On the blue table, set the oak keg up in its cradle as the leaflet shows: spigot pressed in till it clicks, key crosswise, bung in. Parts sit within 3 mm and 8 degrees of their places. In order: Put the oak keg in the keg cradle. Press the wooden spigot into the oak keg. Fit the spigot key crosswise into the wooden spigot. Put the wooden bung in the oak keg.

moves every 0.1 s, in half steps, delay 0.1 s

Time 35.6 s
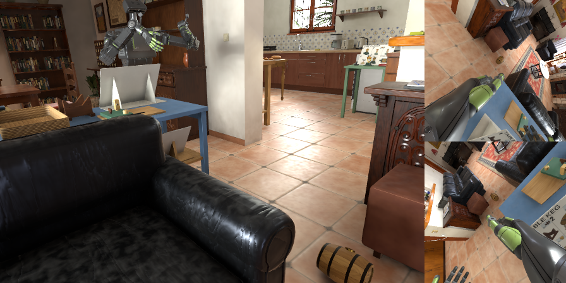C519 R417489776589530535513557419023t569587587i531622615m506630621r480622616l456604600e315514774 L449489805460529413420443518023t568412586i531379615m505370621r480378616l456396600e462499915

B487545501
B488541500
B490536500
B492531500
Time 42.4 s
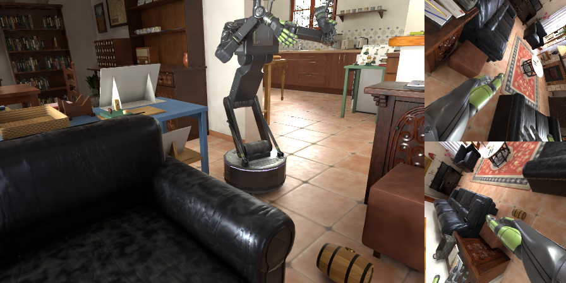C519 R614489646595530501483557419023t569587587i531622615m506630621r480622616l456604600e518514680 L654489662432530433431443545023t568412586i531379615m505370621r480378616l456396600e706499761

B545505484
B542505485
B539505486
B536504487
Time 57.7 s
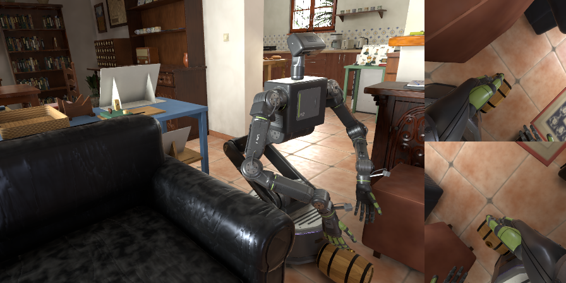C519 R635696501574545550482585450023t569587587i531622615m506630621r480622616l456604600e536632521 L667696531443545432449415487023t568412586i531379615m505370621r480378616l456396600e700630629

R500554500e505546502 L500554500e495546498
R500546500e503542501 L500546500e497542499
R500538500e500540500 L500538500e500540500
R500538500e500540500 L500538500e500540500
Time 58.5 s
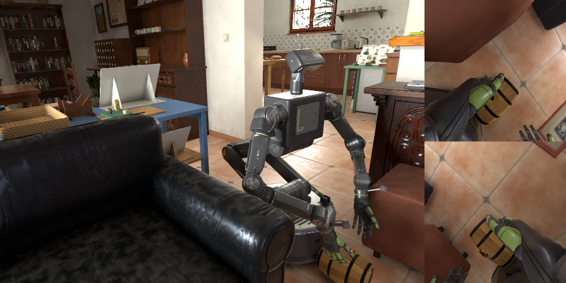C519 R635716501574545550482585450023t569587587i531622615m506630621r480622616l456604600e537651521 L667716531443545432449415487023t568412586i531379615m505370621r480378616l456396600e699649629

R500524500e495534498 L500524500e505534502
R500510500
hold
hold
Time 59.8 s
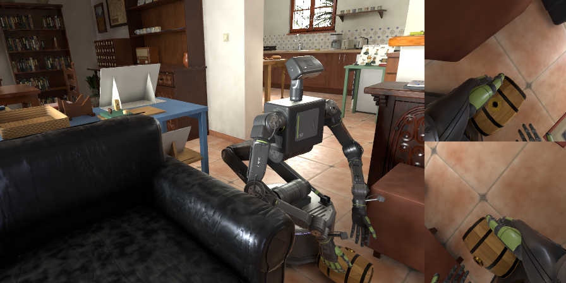C519 R636732504574545550482585450023t569587587i531622615m506630621r480622616l456604600e541659525 L666732531443545432449415487023t568412586i531379615m505370621r480378616l456396600e694657627

R503558512 L493562503e476516480
R504546509 L494556501e479514476
R502538506 L495548498500498500500e479512476
R501530502501500502500 L494542496
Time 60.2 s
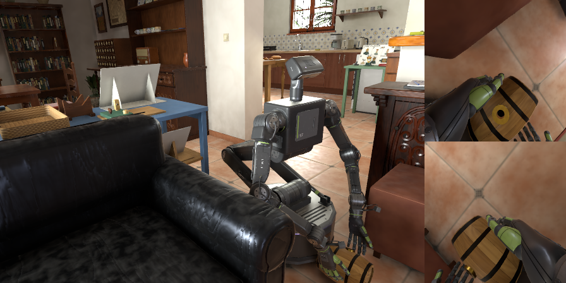C519 R636744506574545550482585450023t569587587i531622615m506630621r480622616l456604600e548661527 L664745532443545431449415487023t568412586i531379615m505370621r480378616l456396600e689661622

R501526502 L496540495
R503526503 L496542495
R503524501 L494540496502500499500
R503522501 L494538496
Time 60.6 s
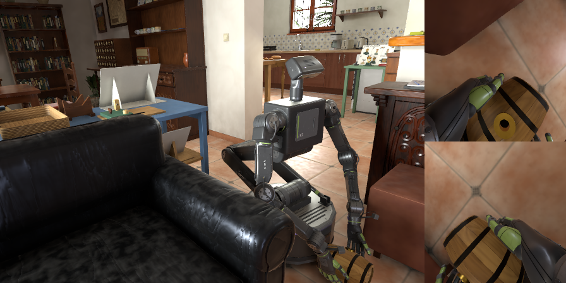C519 R637750507574545550482585451023t569587587i531622615m506630621r480622616l456604600e553662528 L663755531443545431449415487023t568412586i531379615m505370621r480378616l456396600e684663616

R500518500 L497528497
R500512500 L497518499
R500506500 L497510499
hold
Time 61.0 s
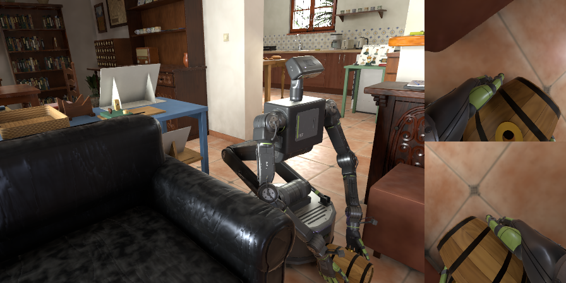C519 R637754507574545550482585451023t569587587i531622615m506630621r480622616l456604600e556663529 L662760530443545431449415487023t568412586i531379615m505370621r480378616l456396600e682663612

R500500500
hold
hold
R503498501 L497498499
R507496501 L494498496
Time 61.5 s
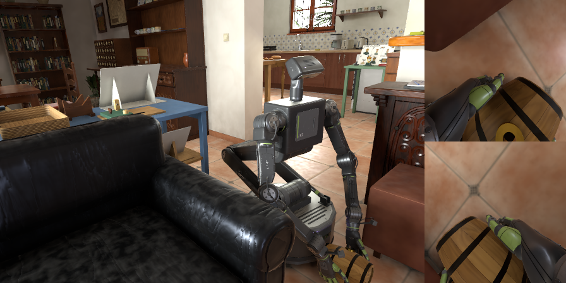C519 R637754507574545550481585451023t569587587i531622615m506630621r480622616l456604600e556663529 L662760530443545431449415486023t568412586i531379615m505370621r480378616l456396600e682663612

R512494503 L490496491
R513492505 L487496490
R516490506 L484496489
R516492506 L484496487
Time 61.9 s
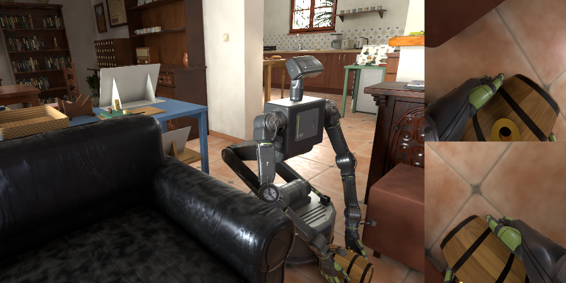C519 R640752508574545550481585451023t569587587i531622615m506630621r480622616l456604600e556663529 L659760528443545431449415486023t568412586i531379615m505370621r480378616l456396600e680664611

R515496509 L486496487
R513498510 L487496490
R513500510 L487496490
R514500512 L486496488
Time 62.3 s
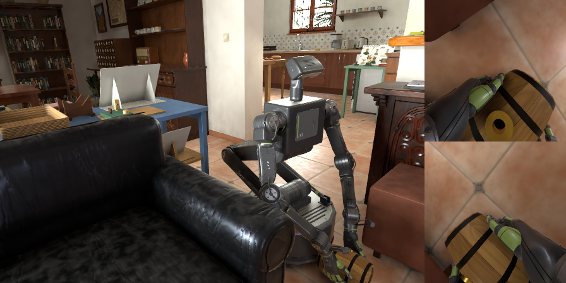C519 R643752510574546549481585450024t569587587i531623614m506631621r480623615l456604600e558663529 L657759526443546431449415486024t568412586i531376613m505370621r480378616l456396600e677665610

R514500513i500499500 L486496487
R518500516501498497500m499497501 L483496486i500503502
R520498515i500496502m499496502 L483494486t500501502i500504503l500501500e499498487
R518496516i500495503m499495503r501496503 Li500505503
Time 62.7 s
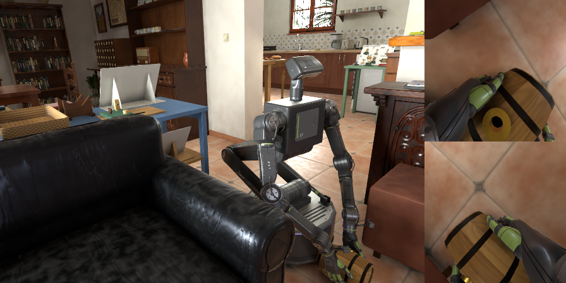C519 R644753510573548549480584449027t569587587i531626612m505634619r479626614l456604600e559663530 L656759524445547431448416485024t569411584i531375612m505370621r480377615l456395599e676665609

Ri500493504m500494504r501495503 Lt499502503i500506503
Rm500493504r501494504l501499501 L484492489t499503504i500507504l501503501
Ri500492505m500492505r501493504l501498501 Li500507504
Ri500491505m500491505 Lt499503504i500508504l501503502
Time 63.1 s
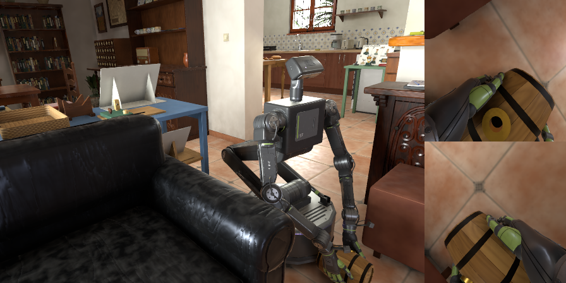C519 R643753510573548548479583449027t569587587i531625612m505633619r479625614l456604600e559664530 L656759524445547431448416485024t569412585i531375613m505370621r480377615l456395599e676665609

R517494514i499490506m500491505r502492504 Lt499503504
Rm500490505 Li499509504l500503502
Ri499490506r502492504 Lt498502505l500504502
Ri500490505 L484492487i499509505
Ri500489505m500491505
Rm500491505r502493504l500501500 Lt498503504i499509505l501503502
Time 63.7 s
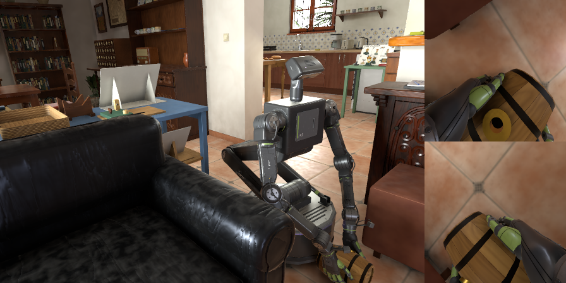C519 R643753510573549548478583449025t569587587i531623614m505631620r480623615l456603600e559664530 L656760524445547431448416484023t569412586i531377614m505370621r480378616l455396600e676665608

R521492519m501491505 L479490487t496502504
R522492521i499490505 L476490484t498503504
R525488522m500491505r502493503 L475486482i500510505
R527484523i499489506m500490505 L474480481t498503505
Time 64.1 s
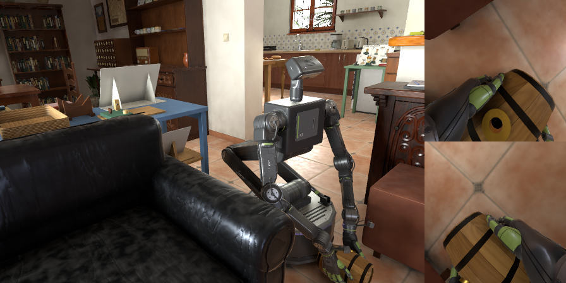C519 R643754510573549548478583448024t569587587i531623614m506631621r480623615l456604600e559664530 L656760524446548431447417484024t569412586i530377614m505370621r480378616l455396600e676665609

R527478523 L474474481l502504502
R527468521r502492504 L473468479i500511506l502505503
R526464519i500487506m501488506 L473464479t498504505i500512506
R524466520i500486507r502491505 L473464479l502506503
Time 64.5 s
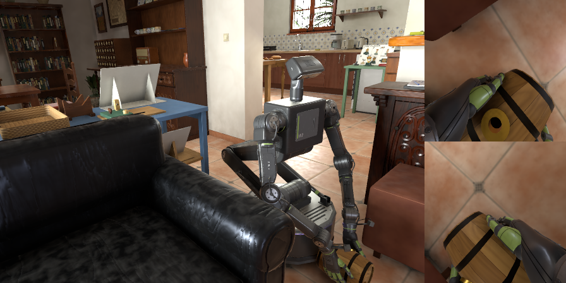C519 R644751511573550548477583449026t569587587i531624613m505632620r480623615l456604600e556663529 L656757524446549431447417483024t569411586i531376614m505370621r480377615l455395599e677665611

R524466520 L472464481t498504506i500513506l502507504
R526466519i500485507m501487506 L474466481
R526472519 L473470479i500513506
R526478519i500484507m501487506r502491505 L473476479l502507504
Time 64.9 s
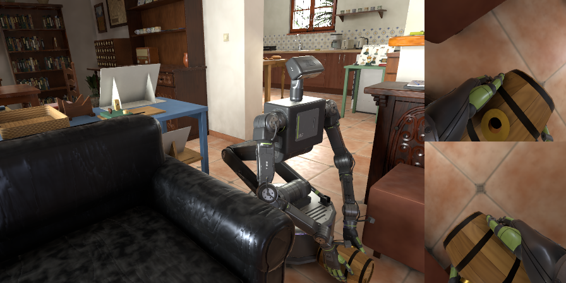C519 R643746511572550548477583448025t569587587i531624613m505631620r480623615l456604600e553663529 L656752524446549431447417483024t569412586i531377614m505370621r480377616l455395599e679665614

R527482521 Lt498504505i500513506
Rm501487506 Ll503508504
Rr502491504
Ri499484507 Li500514506
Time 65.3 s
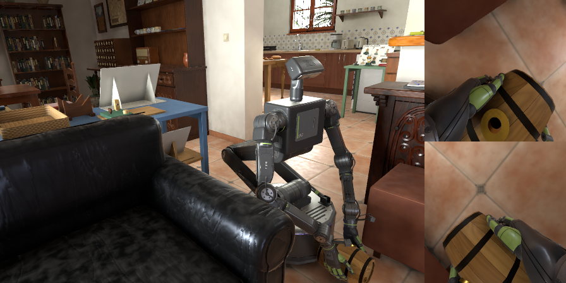C519 R643746511572550548477583448024t569587587i531623614m506630621r480622616l456604600e553663528 L656752524446549431447417483024t569413586i531378614m505370621r480378616l456396600e679665615

hold
Ll502508504
hold
Ri499484507
Lt497503505 B499500500
Rr501492504 B493502498
Ri499483507 B483506495
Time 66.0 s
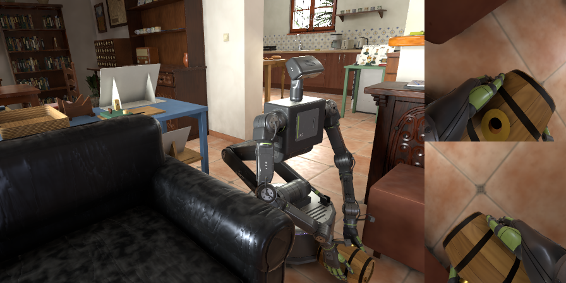C519 R643746511572550548477583449024t569587587i531622614m506630621r480622616l456604600e552663530 L656752525446549432447417483024t569413586i531378614m505370621r480378616l456396600e679665615

L472482480i499513506 B470511491
Lt496502506l503508504 B459515488
B451517485
Ri499483508 Li499514506 B446519483
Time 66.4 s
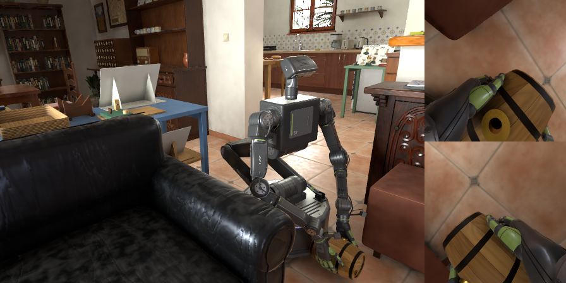C519 R635746527574550545475582449023t569587587i531622614m505630621r480622616l456604600e546663549 L649751541444549434446417485024t569413587i531378614m505370621r480378616l456396600e675665630

B443520483
Rr502493503 Lt497503505 B442521483
R530486520 B445520483
Lt498504505 B451517485
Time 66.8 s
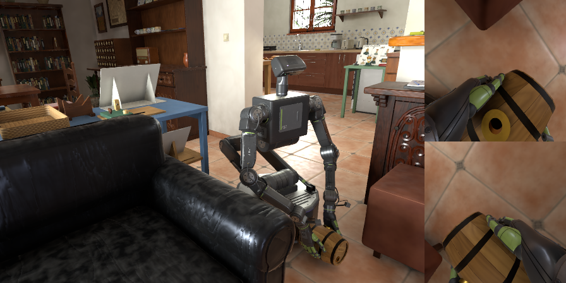C519 R625745552576550541472582451024t569587587i531622614m505630621r480622616l456604600e537663578 L640751564440549436445417488023t569412587i531378614m505370621r480378616l456396600e671665652

Lt497503505 B459514488
Ll502508503 B470511491
B481507494
Ri500482507r501494504 B492503497
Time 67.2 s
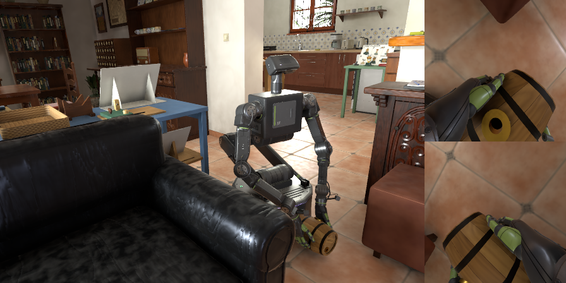C519 R620745566578550538471582451024t569587587i531622614m505630621r480622616l456604600e533663594 L635751578438549438445417490023t569413587i531378614m505370621r480378616l456397600e669665665

B495502496
Rm501488506 B489506490
Ri499482507 Li500513506l503507504 B480512483
B471517476
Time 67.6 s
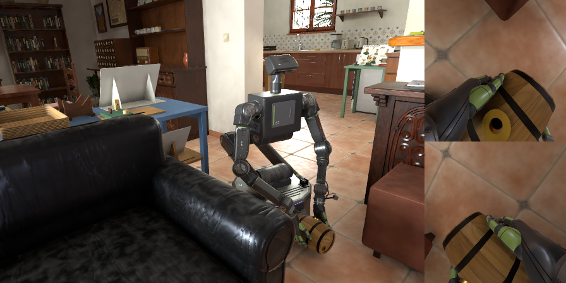C519 R618746570579550536469583453023t569587587i531622614m506630621r480622616l456604600e531663601 L633752582437549440445417491024t569413587i531378614m505370621r480378616l456397600e669665668

Ll503507504 B464521470
Rr501494503 Ll503507504 B459524465
Lt496503505 B454528460
Li500514506 B450530456
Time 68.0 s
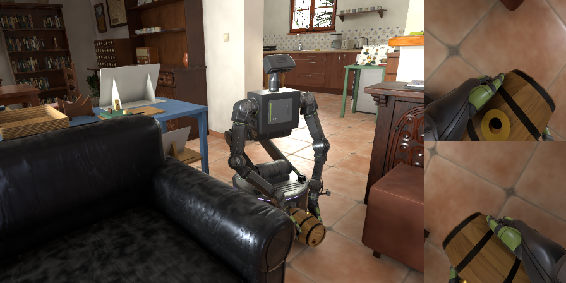C519 R610746588582550528465583456023t569587587i531622614m506630621r480622616l456604600e527663628 L626751598431549447444417497024t569413587i531378614m505370621r480378616l456396600e671665680

Rr501494502 B446533453
B443534452
Ri499482508 Lt496502505 B442535451
B443535451
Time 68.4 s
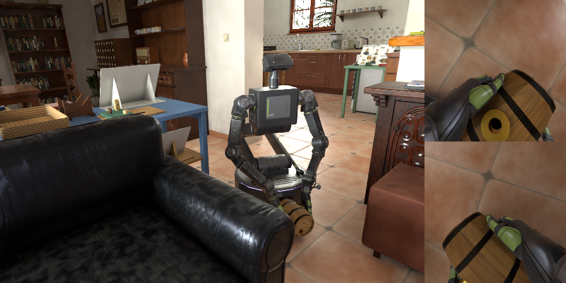C519 R602746614585550515458582462023t569587587i531622614m506630621r480622616l456604600e526663667 L620751622424549458444417505024t569413586i531378614m505370621r480378616l456396600e676665696

B444534451
B446532454
Lt496502505 B449531456
Rr501495503 Li499514506 B453528460
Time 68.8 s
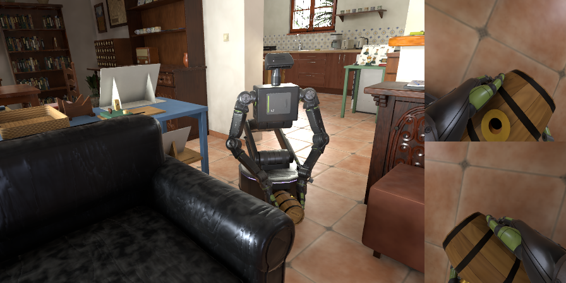C519 R599745641587550502453582468023t569587587i531622614m506630621r480622615l456604600e531663703 L617751646418549470446417513024t569413586i531378614m505370621r480378616l456396600e684665711

B459525464
Rm501488505 B465521470
Lt496502505 B472516476
B479512482
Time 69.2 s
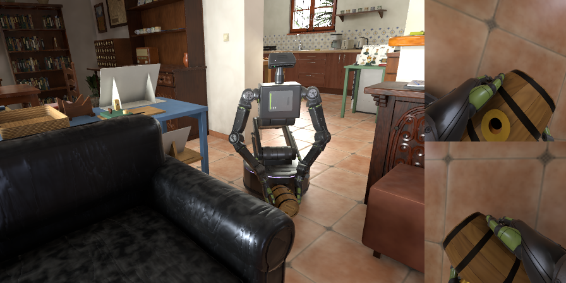C519 R598745658586550494450582473023t569587587i531622614m506630621r480622616l456604600e537663727 L617751662416549477447417518024t569413586i531378614m505370621r480378616l456396600e690665720

B487507489
R535488500499496487500 Ll502508503 B494503496
Lt496502505 B499500499
B501500498
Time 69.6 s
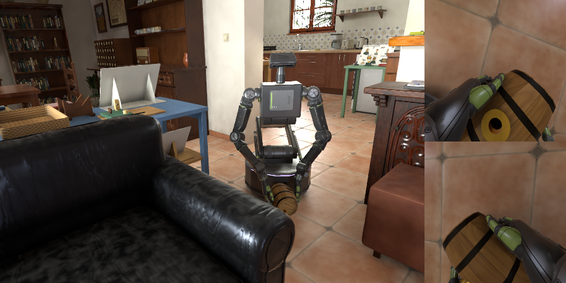C519 R599745662586550492450582474023t569587587i531622614m506630621r480622616l456604600e539663732 L617751665415549479447417519023t569412586i531378614m505370621r480378616l456397600e691665722

B501500496
Rm501489506 B500500495
Ll503506504 B500500493
Li500514506 B500500491
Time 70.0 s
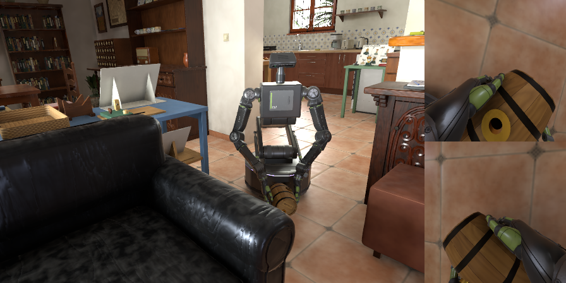C519 R597746662586550491449583475024t569587587i531622614m506630621r480622616l456604600e538663733 L616751665415549481448417520023t569412587i530378614m505370621r480378616l456397600e691665721

B500500490
Ri499481508 B500500489
Lt496502504 B500500488
Rm501488505 Ll503507503 B500500487
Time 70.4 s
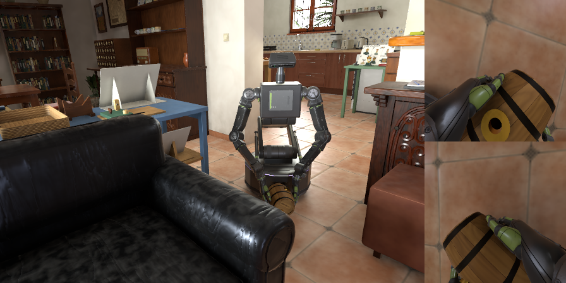C519 R594746663586550488449582476024t569587587i531622614m506630621r480622616l456604600e537663736 L613751665414549484448417522023t569412587i531378614m505370621r480378616l456396600e689665718

B500500486
Ri499480507r501494504 Li500514507 B501500485
Lt496501505 B501500484
Lt495501505 B500500483
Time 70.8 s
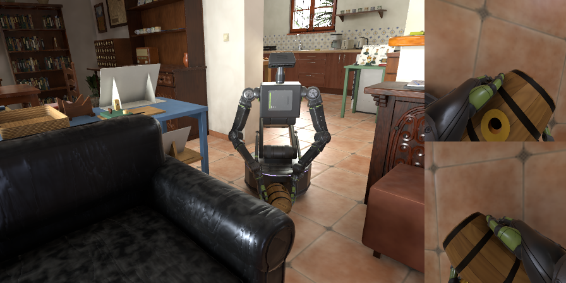C519 R589746664585550484448582479023t569587587i531621614m506629621r480622616l456604600e536663740 L608752665414549488449417524024t569412586i531378615m505370621r480378616l456396600e687665715

Rr501495503 Lt496501505 B500500483
B500500483
Ri499482508r501495502 Lt496502504 B501500483
Lt497502504i500515506l503508504 B501500483
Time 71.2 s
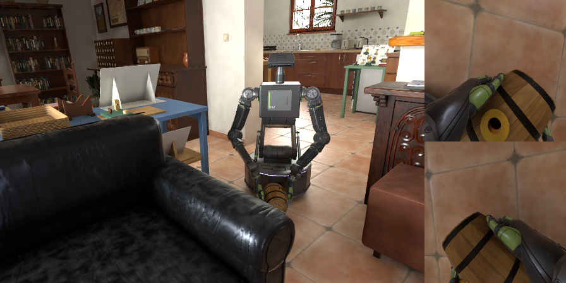C519 R584746666584550479447582482023t569587587i531621614m506629621r480622617l456604600e535663744 L603751666413549492451417527023t568412587i531378615m505370621r480378616l456396600e684665711

B500500483
Rm501490505 B500500483
B500500484
B501500484
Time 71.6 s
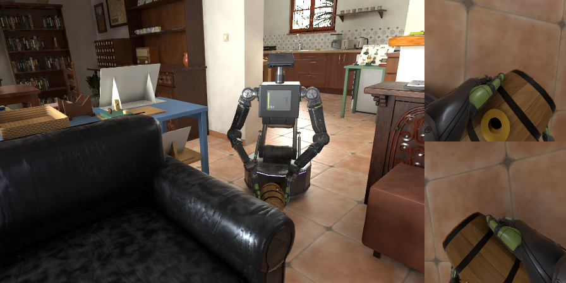C519 R579745668583550475446582484023t569587587i531622614m506630621r480622616l456604600e534663748 L598752667413549497452417530023t569412586i531378615m505370621r480378616l456397600e682665708

Rr500495502 B501500485
B500499486
B500499487
Li500515506 B500500488
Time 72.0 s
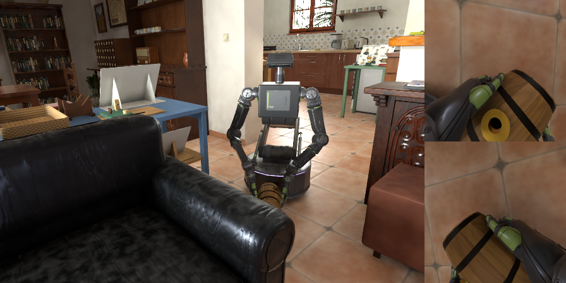C519 R575745669582550471445582487023t569587587i531622614m506630621r480622615l456604600e534663752 L594752668413549501454417532023t569412586i531378615m505370621r480378616l456397600e679665705

R534488492 B500501489
Lt497502504 B500500490
Ll503507504 B500500492
Rr501495503 B500500493
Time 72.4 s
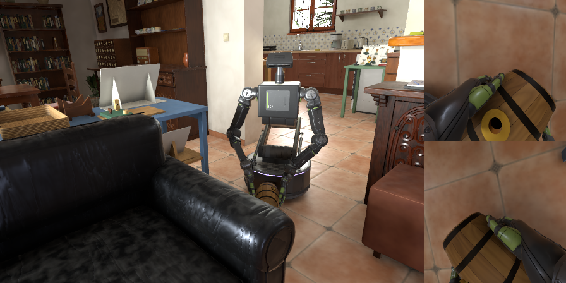C519 R572746671581550469445583488023t569587587i531622614m506630621r480622615l456604600e534663755 L591752669413549503455417533023t569412586i531378614m505370621r480378616l456397600e678665703

B501500495
B501500496
hold
Li499515506
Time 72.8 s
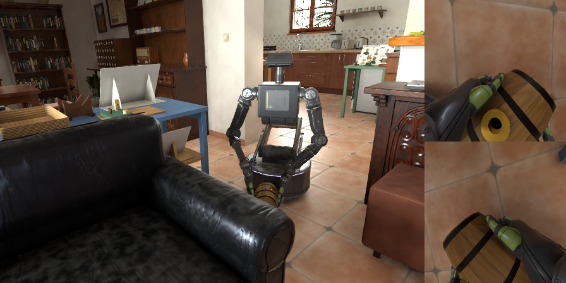C519 R571745671581550468445583489023t569587587i531622614m506630621r480623616l456604600e534663755 L590752669413549504455417534023t569412586i531378614m505370621r480378616l456396600e677665702

Ll502508504 B500500499
B500500497
Rm501489506 Lt497503505 B500500494
B500500493
Ll503507503 B500500491
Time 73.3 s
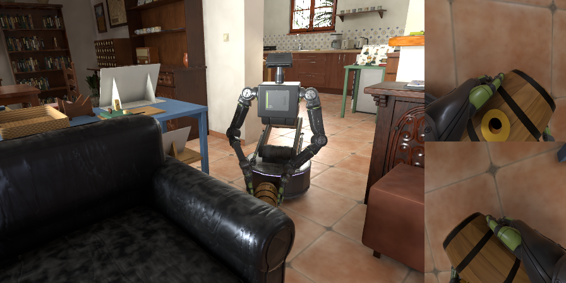C519 R570745672580550467444582490024t569587587i531622614m506630621r480623616l456604600e533663757 L589752669413549506456417534023t569412586i531378614m505370621r480378616l456397601e676665701

B500500490
B500500488
Rm501489505 Li499514507 B500500487
Rr500494503 B500500486
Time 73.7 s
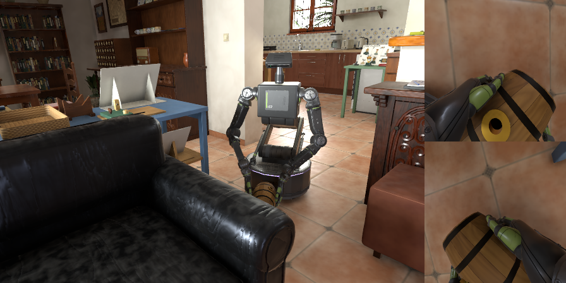C519 R567746673579550464444582492024t569587587i531622614m506630621r480623616l456604600e533663760 L586752670413549508457417536023t569412586i531379614m505370621r480378616l456397600e674665699

Ll502506503 B500500485
B501500484
B501500483
Li500515506 B500500483
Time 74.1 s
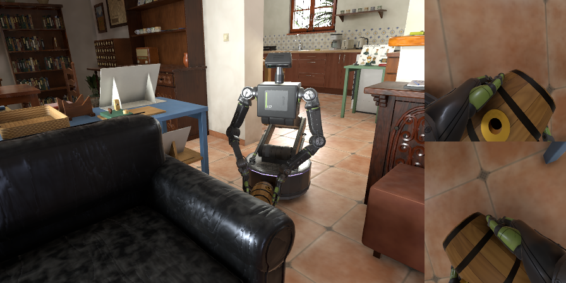C519 R563745676577550461444582494023t569587587i531622614m506630621r480622616l456604600e533663764 L582751672414549512458417538023t569412586i531378615m505370621r480378616l456397600e671665696

Rm501489505 B500500483
Rr501494503 B500500483
B501500484
B501500484
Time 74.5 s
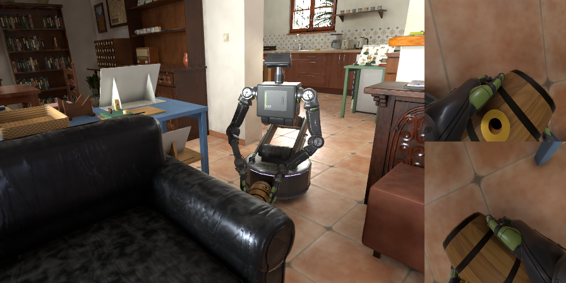C519 R558746679575550456444582497023t569587587i531622614m506630621r480622616l456604600e534663768 L577752674414549517460417540023t569412586i531378614m505370621r480378616l456397600e667665694

Ll503506504 B500500485
B500500486
B500500487
B500499488
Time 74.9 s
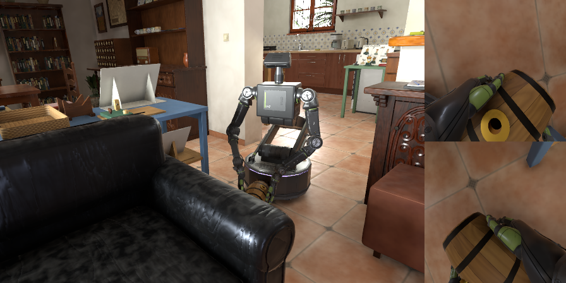C519 R555745682573550453443582500023t569587587i531622614m506630621r480622616l456604600e534663772 L573751676415549521462417541023t569412586i531378614m505370621r480378616l456396600e664665692

B500499490
B501500492
Ll503507503 B501501493
Ri499481507 B500500495
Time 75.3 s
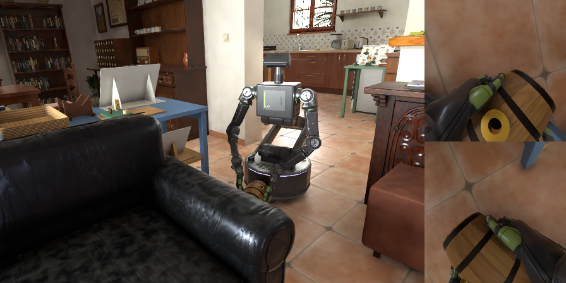C519 R552746683571550451443582501023t569587587i531622614m506630621r480622616l456604600e534663774 L570751677416549523464417543023t569412586i531378614m505370621r480378616l456396600e662665690

B500500497
hold
Ll502507503 B500500499
Li499514506 B500500497
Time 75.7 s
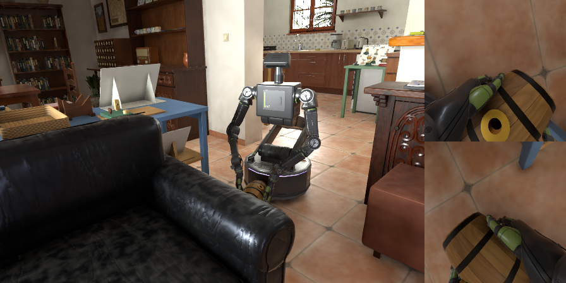C519 R552746684571550450443582502023t569587587i531621614m506630621r480622616l456604600e534663775 L570752677416549524464417543023t569412586i531378614m505370621r480378616l456396600e662665690

B500500495
B500500493
Ri499482508 B500500492
B500500490
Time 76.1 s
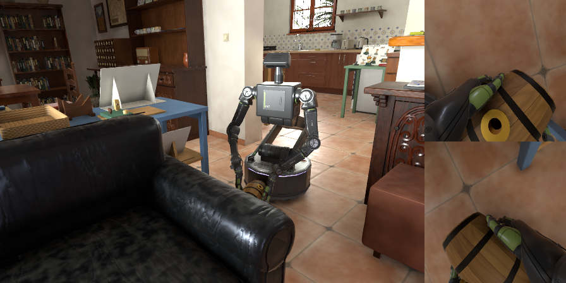C519 R550746685570550449444582503023t569587587i531621614m506630621r480622616l456604600e535663776 L568752678417549525465417544023t569412586i531378614m505370621r480378616l456397600e660665689

Rm501490504 B500500488
Ll502506503 B500500487
B500500486
Rm501490505 B501500485
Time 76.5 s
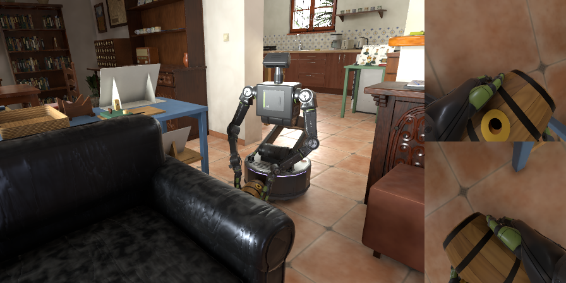C519 R548746688568550447444582505023t569587587i531622614m506630621r480622616l456604600e535663780 L565752680418549528466417545023t569412586i531378614m505370621r480378616l456397600e658665688

B501500484
B500500483
Lt497502504 B500500483
B500500483
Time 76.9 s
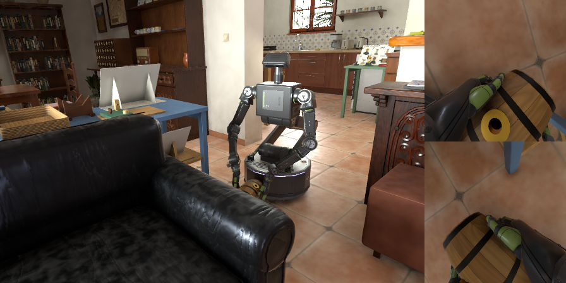C519 R544746691565550443444583508023t569587587i531622614m506630621r480622616l456604600e536663784 L561752683419549533469417546023t569412586i531378614m505370621r480378616l456397600e654665686

B501500483
Li499514507 B501500484
Lt496502504l503506504 B500500485
Lt496501504 B500500485
